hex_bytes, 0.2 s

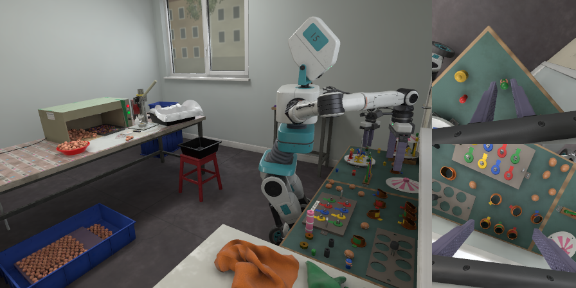R 700 446 992, 0 100 0, 37 0 93, 128. L 1012 645 1723, 0 100 0, 94 1 35, 31. Base. Camera 1448, -1 33 95, 100 4 0

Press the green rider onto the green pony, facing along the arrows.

8008008008008008000007E38008EF800800800C2B800800800
